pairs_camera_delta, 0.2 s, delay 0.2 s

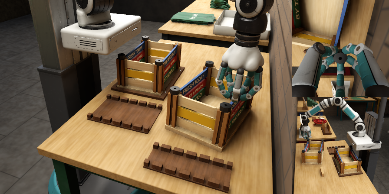R 257 -9 731, 0 86 51, 25 49 -83, 27, tips 0 -21 146, 20 -6 146, 12 17 146, -13 18 146, -20 -6 146. Base. Camera 558, 0 -86 -51

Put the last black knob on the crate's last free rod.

position x=-13 y=-40 z=+66 rotation rx=+0.3 ry=-14.9 rz=-8.5 grip=-15 thumb thumb_x=+0 thumb_y=+8 thumb_z=-4 index index_x=-12 index_y=+5 index_z=-6 middle middle_x=-6 middle_y=-10 middle_z=-5 ring ring_x=+7 ring_y=-11 ring_z=-6 little little_x=+12 little_y=+4 little_z=-6 | base forward=+0 left=+0 turn_left=+0.0
